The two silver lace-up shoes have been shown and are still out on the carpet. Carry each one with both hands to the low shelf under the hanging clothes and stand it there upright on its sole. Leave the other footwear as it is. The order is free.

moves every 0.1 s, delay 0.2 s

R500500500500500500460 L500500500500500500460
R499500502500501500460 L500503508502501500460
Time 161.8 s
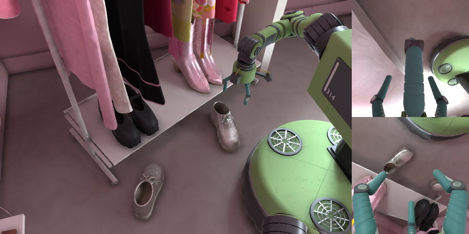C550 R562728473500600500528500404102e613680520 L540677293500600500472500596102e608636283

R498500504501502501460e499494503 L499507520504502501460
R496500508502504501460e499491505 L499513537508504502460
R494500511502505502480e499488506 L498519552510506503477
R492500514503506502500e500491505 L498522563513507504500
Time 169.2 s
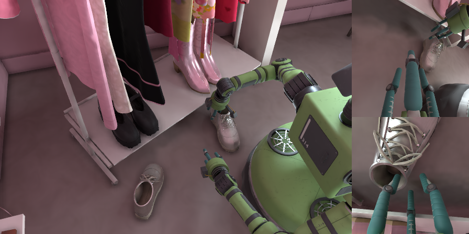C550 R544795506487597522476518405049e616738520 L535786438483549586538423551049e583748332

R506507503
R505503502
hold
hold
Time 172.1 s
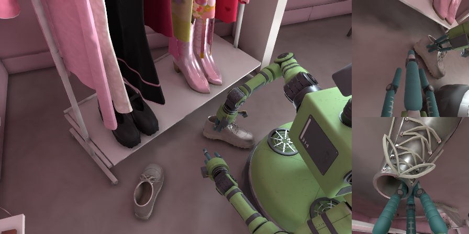C550 R549799484475597502570519431014e620733522 L535787438482549586537423551049e583748332

R505503478498459500500e498496502
R504502480498460500500e495495503 L500501501
R503501480497460500500e492497502 L500501501
R502501480497460499500e488495504 L500502502501499500500
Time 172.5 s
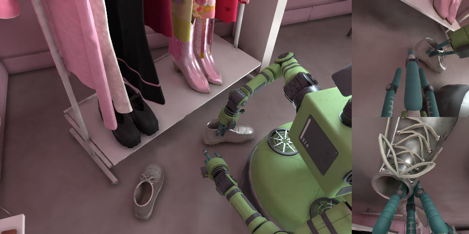C550 R551800478477597492592519465013e621733522 L534787438482549586537423552049e583749332

R501501481497460499500
R500501482497460499500 L500502502
R500501482497460499500 L500502501
R499502484497460499500 L500502502
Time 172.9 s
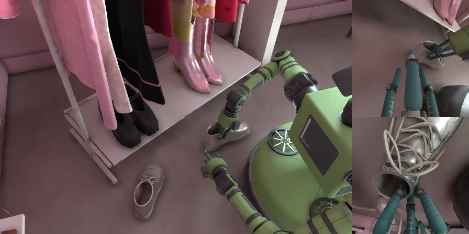C550 R552799473483597484598518505014e617731523 L534788439482548586537422551049e584749333

R498501484498460499500 L500502502
R497502485498460499500 L500502502
R496502485498460499500 L500502501
R496501486499462498500 L500503501
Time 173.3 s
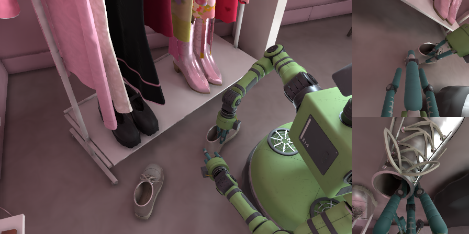C550 R551800468491597478588518544014e608725525 L535788440482548586537422551049e584749333

R495501488500464499500e456479497 L500503502
R495501491500467499500e469496494
R494501492500469499500 L500502502
R495500493500474499500
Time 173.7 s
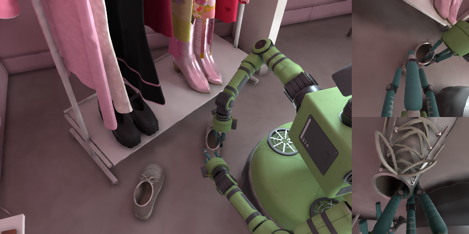C550 R550800464501597475564519575012e594718526 L535789440482548586537422551049e584750334

R496500492500478499500 L500501501
R497501494500485499500 L500501501
hold
hold
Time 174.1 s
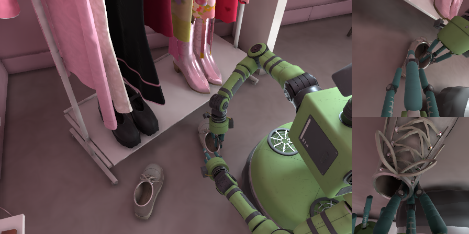C550 R548800462509597477540518590012e589724523 L534789440482548586537422551049e584750334

hold
hold
hold
R506501502500499500529
R510501505500498500500
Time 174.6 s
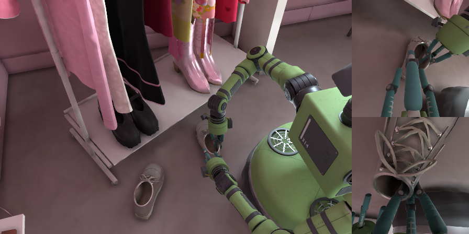C550 R547800461510597477537518591012e589725522 L534789441482548586537422551049e584750335

R511500506
R507499505501499501500
R505500503507499501500
R502501503513500502500
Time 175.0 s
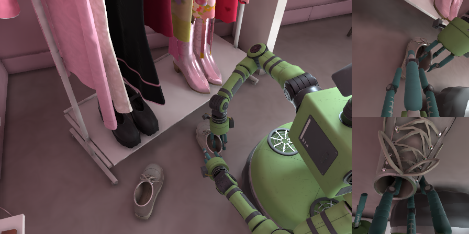C550 R550800462510597477535518592041e589721524 L534789441482548586537422551049e584750335

R500500502512500503500 Le494491498
Le488484496
Le484478496
L500500500e484477496
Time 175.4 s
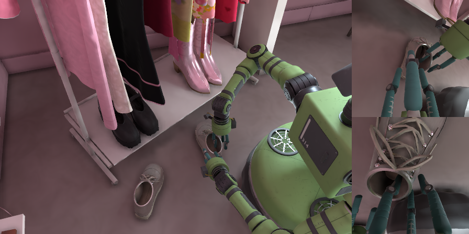C550 R551800463508599486535510593041e589724523 L535789441482548586537422551049e583750334

R500500501506500501500 L502502504500499500500e488483501
R500501503514500503500 L506506513e492492509
R500501504523500507500 L506512521500499500500
R499500504528499510500 L503518528500499500500
